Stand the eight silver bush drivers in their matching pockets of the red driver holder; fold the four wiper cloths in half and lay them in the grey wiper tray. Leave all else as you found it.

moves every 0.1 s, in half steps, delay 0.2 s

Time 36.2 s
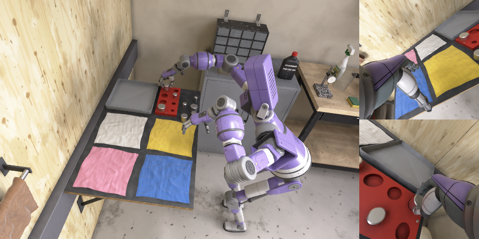C543 R503756604500600501400500509030t514525624i524570625m507570625r490543556e602705605 L543720467500600500600500492096t515512623i521394624m504394625r487393622e581699395

R500510500
R500510500
R500510500
R500510500
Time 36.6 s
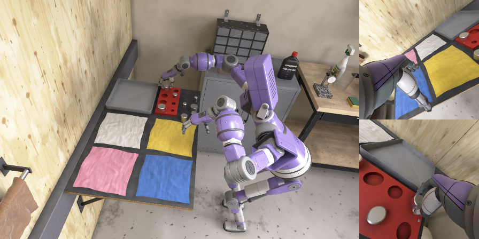C543 R503758604500600500400500509030t514525624i524570625m507570625r490543556e602706605 L543720467500600500600500492096t515512623i521394624m504394625r487393622e581699395

R500508500
hold
hold
R500500500500500500500
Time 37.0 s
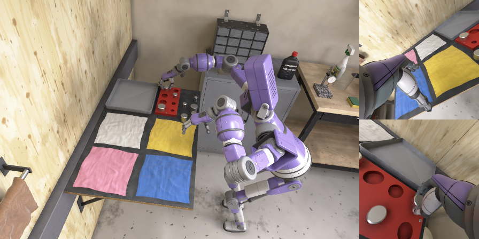C543 R503760604500600500400500509030t514525624i524569625m507570625r490543556e602706605 L543720467500600500600500492096t515512623i521394624m504394625r487393622e581699395

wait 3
R500500500
Rt504529490m499484494
hold
hold
Rt504527491i498486496m499485495
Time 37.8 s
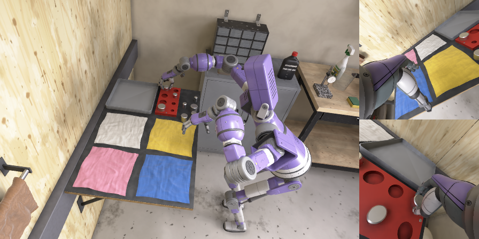C543 R503760604500600500400500509030t515525624i524569625m507570625r490543556e602706606 L543720467500600500600500492096t515512623i521394624m504394625r487393622e581699395

Rt501514497i499493499m499493498
Rt499500500i500501500m501500500
Rt499499500m501501500
Rt500499500i500502500m501502500
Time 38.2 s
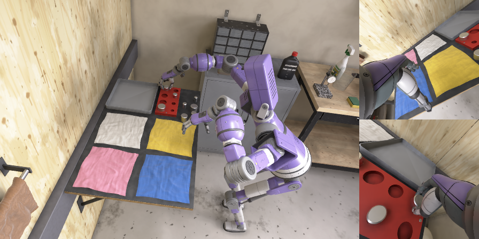C543 R503760604500600500400500509032t515524624i524570626m506570625r490543556e602706606 L543720467500600500600500492096t515512623i521394624m504394625r487393622e581699395

Rt500499500i500502500m500502500
Rt500497500i500503500m500503500
Rt500493500i500506500m500506500r500498504
Rt500494500i500504500m500504500r500497506
Rt500497500r500498507
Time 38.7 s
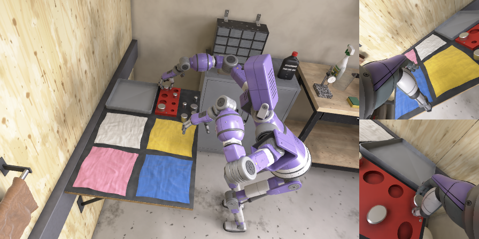C543 R503760604500600500400500509040t515520624i524574625m507575626r490543556e602706606 L543720467500600500600500492096t515512623i521394624m504394625r487393622e581699395

Rm499500500r500499506
Rr500500504
Rr500500503
hold
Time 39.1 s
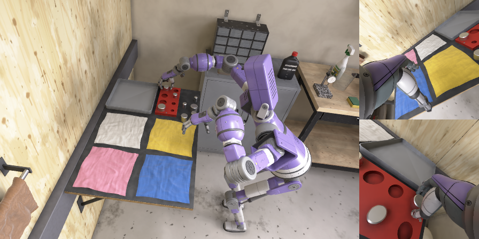C543 R503760604500600500400500509046t515516624i524577625m506577626r490540564e602706606 L543720467500600500600500492096t515512623i521394624m504394625r487393622e581699395

hold
R500496500
R500490500
R500480500
R502472498t500498500i500503500m500502500
R511464491t500495500i500506500m500505500
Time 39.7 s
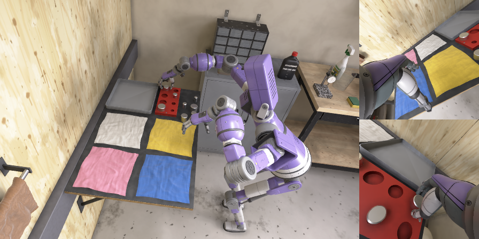C543 R503758604500600500400500509046t515516624i524577625m506577626r490540566e602705605 L543720467500600500600500492096t515512623i521394624m504394625r487393622e581699395

R519464481500498500500
R530478472500494500500
R536492464500492500500
R542498460498488498500
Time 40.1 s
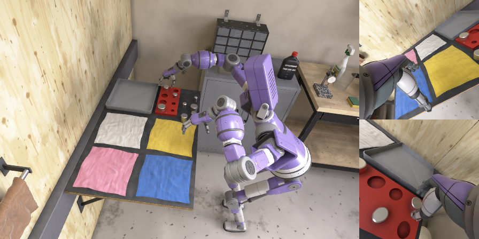C543 R506751601499600501400499508054t515512624i524582625m506582626r490540566e606702607 L543720467500600500600500492096t515512623i521394624m504394625r487393622e581699395

R547498455498486498500
R551500449500484500500
R555502445500484500500
R557502443500484498500
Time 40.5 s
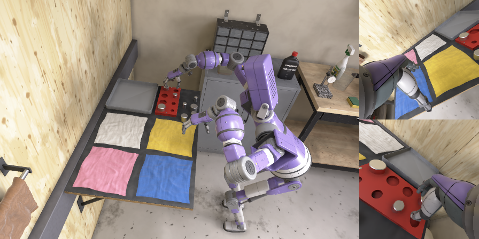C543 R515751592500600500400500499056t515512624i524583625m506582626r490540566e614703611 L543720467500600500600500492096t515512623i521394624m504394625r487393622e581699395

R561500441498484498500
R561500441498484500500
R561502441500484500500
R559502441500482498500
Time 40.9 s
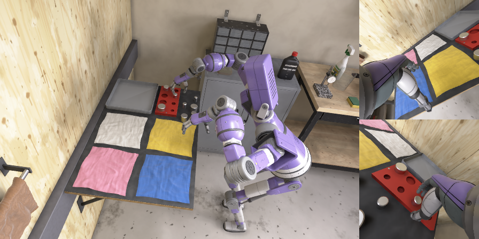C543 R528751580500600500401500487056t515512624i524583625m506582626r490540566e622705614 L543720467500600500600500492096t515512623i521394624m504394625r487393622e581699395

R553500445498484498500
R549502453498484498500
R544502459500486498500
R538502462500486500500
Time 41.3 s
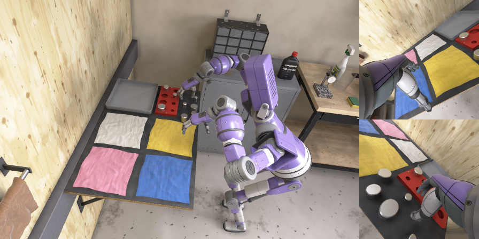C543 R540751568500600500403500476056t515512624i524583625m506582626r490540566e627707616 L543720467500600500600500492096t515512623i521394624m504394625r487393622e581699395

R534506466498488500500
R526520473
R519534481e502518504
R511540489
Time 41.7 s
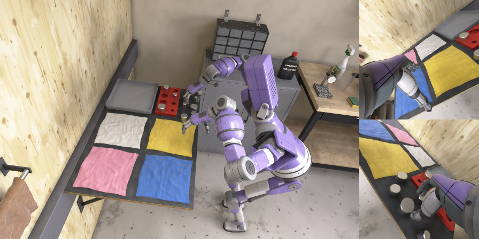C543 R548752561500600500406500467056t515512624i524583625m506582626r490540566e629709617 L543720467500600500600500492096t515512623i521394624m504394625r487393622e581699395

R504536496
R500528500
R500522500
hold
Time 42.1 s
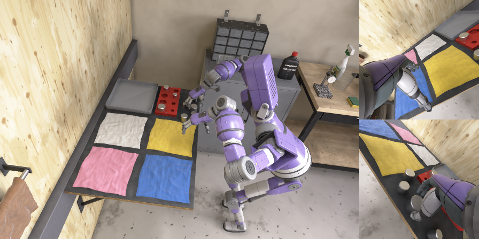C543 R550760559500600500406500467056t515512624i524583625m506582626r490540566e629711617 L543720467500600500600500492096t515512623i521394624m504394625r487393622e581699395

hold
R500500500
hold
Rt500504500i500497500m500497500
R500496500t500510500i500492500m500491500
R500494500t500513500i500488500m500488500
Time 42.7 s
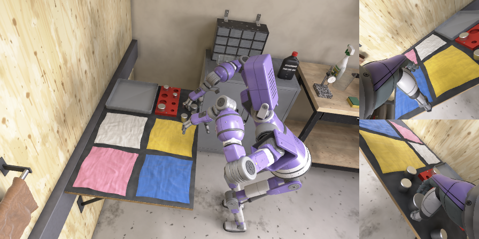C543 R550762559500600500406500467056t515512624i524583625m506582626r490540566e629712617 L543720467500600500600500492096t515512623i521394624m504394625r487393622e581699395

Rt500511500i500488500m500487500
Rt501503499i499499500m500498499
Rt501515497i499497499m500494497r500500498
Rt502526492i498493497m500491495r500500497
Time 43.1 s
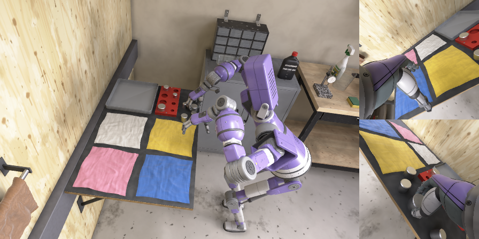C543 R550761559500600500406500467040t515518625i524572626m506573627r490540566e629712617 L543720467500600500600500492096t515512623i521394624m504394625r487393622e581699395

Rt502528492i499489497m500488495
R500498500t502528492i498485497m500484495r500500497
Rm500483495r500500497
hold
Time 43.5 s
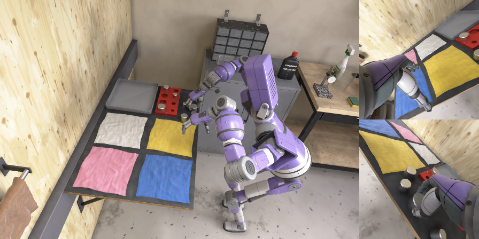C543 R550761559500600500406500467038t515522624i524574625m506575625r490540563e629712617 L543720467500600500600500492096t515512623i521394624m504394625r487393622e581699395

R500496500r500500497
R500490500
R500480500i499486497r500501497
R500468500
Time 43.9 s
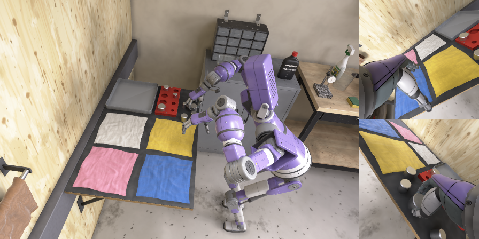C543 R550761559500600500406500467038t515521624i524573625m506574625r490541559e629711617 L543720467500600500600500492096t515512623i521394624m504394625r487393622e581699395

R498456500
R490444501t501528492r500501498
R480442505
R465456508502504500500
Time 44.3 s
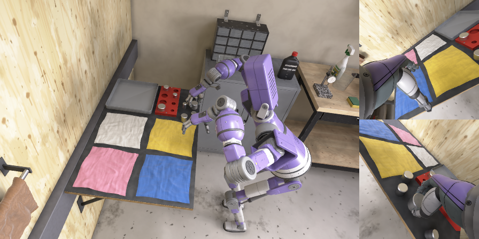C543 R549752559500600499406500467038t515521624i525573625m507574625r490542557e629708617 L543720467500600500600500492096t515512623i521394624m504394625r487393622e581699395

R453478509502512500500
R437492512500518500500
R425498516500522500500e449474477
R415500517500524500500
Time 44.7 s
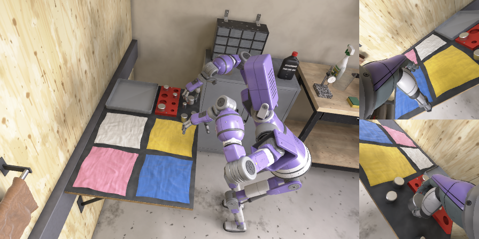C543 R539746561500600500403500474038t514521624i525573625m507574625r490542556e622701613 L543720467500600500600500492096t515512623i521394624m504394625r487393622e581699395

R411500517500524500500
R407500519500522502500
R409500519500522502500
R415500519500522502500
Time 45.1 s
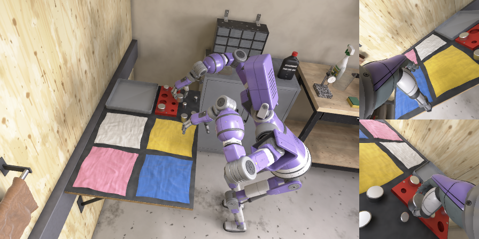C543 R521746565501600500400501490038t514521624i525573625m507574625r490542556e609696606 L543720467500600500600500492096t515512623i521394624m504394625r487393622e581699395

R423500516502522502500t503528492m499484495r500501500
R435504514502518502500
R445512511502512502500
R463526508500506500500
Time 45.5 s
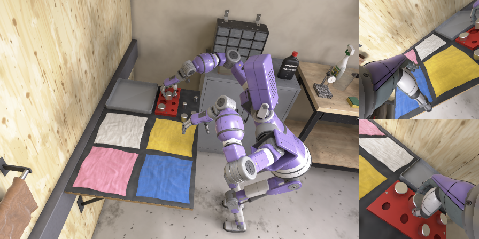C543 R505747568501600500400501505038t515521624i525573625m506574625r490543556e598694597 L543720467500600500600500492096t515512623i521394624m504394625r487393622e581699395

R482534505
R494532504
R500524502
R500512500
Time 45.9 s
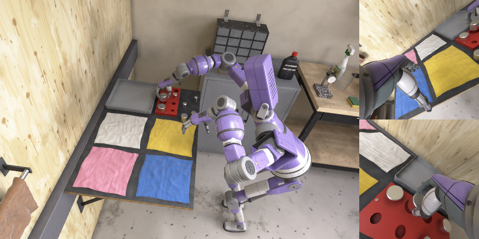C543 R500753569501600500400501508038t515521624i525573625m506574625r490543556e593696595 L543720467500600500600500492096t515512623i521394624m504394625r487393622e581699395

R500504500
hold
hold
R502500498
R502504498500502502500
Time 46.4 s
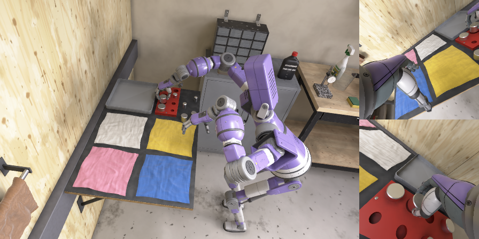C543 R499755569501600500400501508038t515521624i525573625m506574625r490543556e593697595 L543720467500600500600500492096t515512623i521394624m504394625r487393622e581699395

R502506498
R500508498
R500508500
R500510500
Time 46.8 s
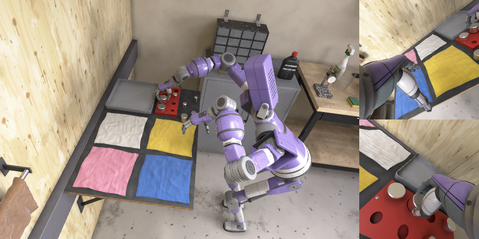C543 R500756569500600500400500509038t515521624i525573625m506574625r490543556e593697595 L543720467500600500600500492096t515512623i521394624m504394625r487393622e581699395

R500510500
R500508500
R500508500
R500508500
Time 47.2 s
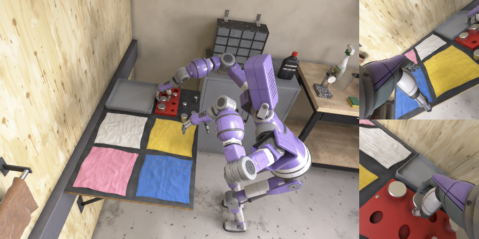C543 R500758569500600500400500509038t515521624i525573625m506574625r490543556e593698595 L543720467500600500600500492096t515512623i521394624m504394625r487393622e581699395

R500510500e500510504
R500510500
R500508500
hold
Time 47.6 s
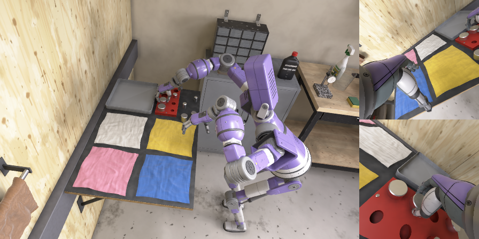C543 R500760569500600500400500509038t515521624i524573625m506574625r490543556e593699596 L543720467500600500600500492096t515512623i521394624m504394625r487393622e581699395

hold
R500500500500500500500
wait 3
R500498500t504528492
hold
hold
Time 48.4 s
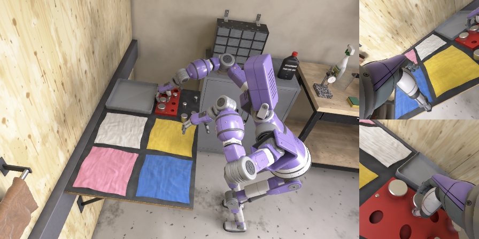C543 R500760569499600500400499509038t515521624i524573625m506574625r490543556e593699596 L543720467500600500600500492096t515512623i521394624m504394625r487393622e581699395

hold
Rt502527492i498487497m500485495
R500500500t501513497i499494499m500493498
Rt500499500i501500500m500500501
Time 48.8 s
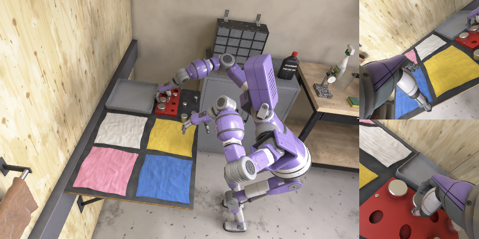C543 R500760569499600500400499509038t516521624i524573625m506574625r490543556e593699596 L543720467500600500600500492096t515512623i521394624m504394625r487393622e581699395

Ri500501500m500501500
Rt500499500i500502500m500502500
Rt500499500i500502500m500502499
Rt500498500i500503500m500503500
Rt500492500i500506500m500506500r500498504
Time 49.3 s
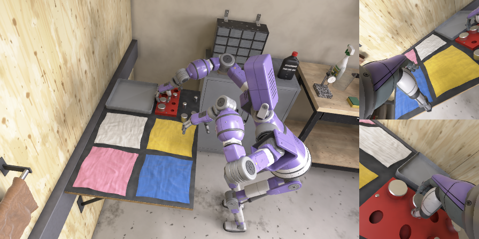C543 R500760569499600500400499509043t516518624i525575625m506576626r490543556e593699596 L543720467500600500600500492096t515512623i521394624m504394625r487393622e581699395

Rt500494500i499505500m500505500r500497506
Rt499496500m500502500r500498507
Rr500499506
Rt500501500r500500504
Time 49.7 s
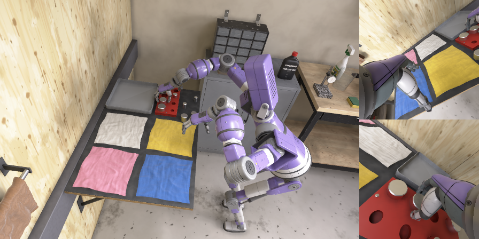C543 R499760569499600500400499509054t516512624i524580626m506581626r490541560e593699596 L543720467500600500600500492096t515512623i521394624m504394625r487393622e581699395

Rt500501500r500500503
hold
hold
R500496498
R502488498
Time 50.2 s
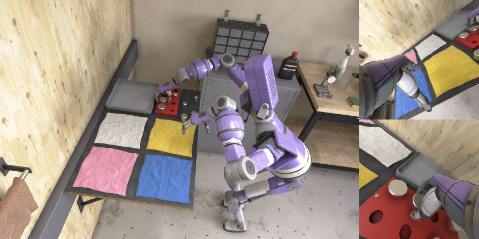C543 R500760569499600500400499509053t515513624i524581625m506581626r490540566e593699596 L543720467500600500600500492096t515512623i521394624m504394625r487393622e581699395

R502476498
R504466498i500499500
R513462487
R526468473500498500500
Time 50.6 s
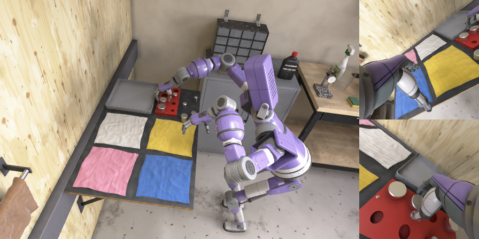C543 R500757569499600500400499509053t515513624i524581625m506581626r490540566e593698596 L543720467500600500600500492096t515512623i521394624m504394625r487393622e581699395

R536482462500494498500
R545494457500488498500
R551500449500486500500
R555500445500486500500
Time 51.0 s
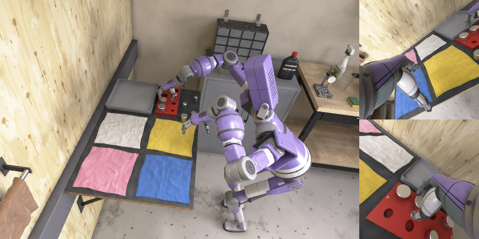C543 R507751561500600500400500504053t515513624i524580626m506581626r490540566e597694597 L543720467500600500600500492096t515512623i521394624m504394625r487393622e581699395

R560500439500486498500
R560500439500486498500
R560502439500484500500
R555502443500484500500
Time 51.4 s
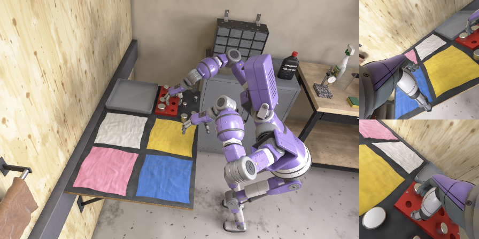C543 R519751549500600500400500494053t515513624i524580626m506581626r490540566e601691599 L543720467500600500600500492096t515512623i521394624m504394625r487393622e581699395

R549504449500486498500e506496502
R543504456500488498500e502500502
R536518464498492498500
R528530472
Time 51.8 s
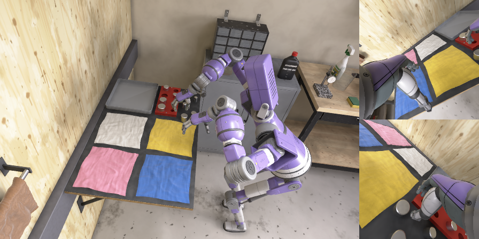C543 R530752538500600501401500484053t515513624i524580626m506581626r490540566e603690599 L543720467500600500600500492096t515512623i521394624m504394625r487393622e581699395

R517540483500498500500
R506538492
R500532500
R500524500
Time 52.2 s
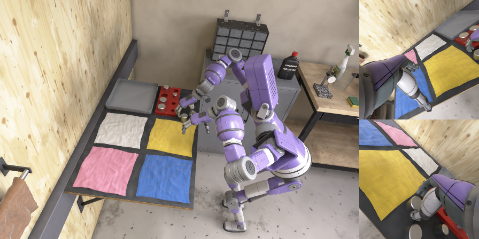C543 R534759534500600501402500482053t515513624i524580626m506581626r490540566e601691598 L543720467500600500600500492096t515512623i521394624m504394625r487393622e581699395

R500514500
hold
hold
hold
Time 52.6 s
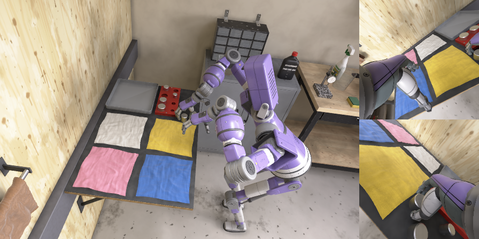C543 R534762534500600501402500482053t515513624i524580626m506581626r490540566e600693598 L543720467500600500600500492096t515512623i521394624m504394625r487393622e581699395

R498494502t500506500i500494500m500494500
R498492502t500511500i500489500m500488500
R500494502t500512500i500488500m500488500
Rt500511500m500489500
R500500500t500504499i499498499m500497498
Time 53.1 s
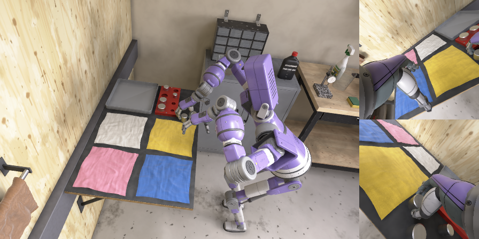C543 R534761535500600500402500482037t515520625i524572626m506572626r490540566e600692599 L543720467500600500600500492096t515512623i521394624m504394625r487393622e581699395

Rt501515496i499493498m500493497r500500498
Rt502526492i498488496m500489494r500500497
Rt502529491i498487496m500487495
Rt502529491i498485496m499485494r500500497
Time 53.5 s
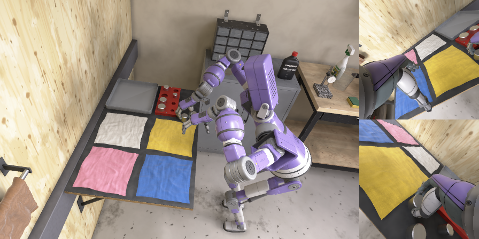C543 R534761535500600501402500482035t515521624i524571625m506571625r490540564e600692599 L543720467500600500600500492096t515512623i521394624m504394625r487393622e581699395

R500498500m499485495r500500497
hold
Rr500501497
R500494500
